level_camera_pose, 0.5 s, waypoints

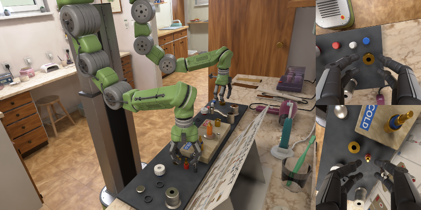R 50 518 605, -1 100 0, 99 1 -17, 28, tips 18 -22 146, 18 22 146, -18 22 146, -18 -22 147. L 330 535 1130, 0 100 0, 70 0 71, 41, tips 19 29 146, 18 -28 147, -18 -28 146, -18 29 146. Base. Camera 593, -4 43 90, 99 10 0
R513630401499600500599501483028t500500500i500500500m500500500r500500500 L583634532500600500570500571041t500500500i500500500m500500500r500500500 B500500500

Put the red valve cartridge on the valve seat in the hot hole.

R513637401500600500598500483026t500501500i500499500m500499500r500501500 L583634532500600500570500571042 B501500500
